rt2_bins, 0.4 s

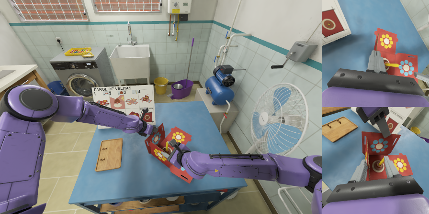R 463 5 928, 59 53 -61, 80 -51 33, 50. L 587 84 916, 45 -48 -75, -53 -82 20, 1. Base. Camera 133 8 1519, 74 7 -67, 9 -100 0

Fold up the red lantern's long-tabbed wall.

0 126 129 137 130 130 128 119 127 127 128 130 126 128 255 128 128 128
